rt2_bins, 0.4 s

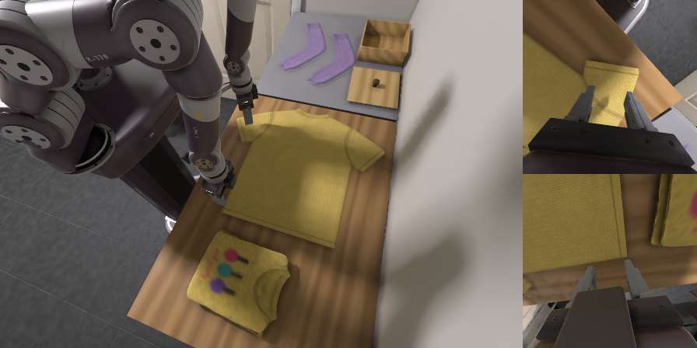R 289 -101 78, -1 0 -100, 0 -100 0, 53. L 244 208 78, 1 1 -100, -51 86 0, 54. Base. Camera 534 -334 728, -22 44 -87, 94 33 -7

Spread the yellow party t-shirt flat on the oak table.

0 124 123 102 128 129 128 119 112 114 104 128 126 138 120 128 128 128
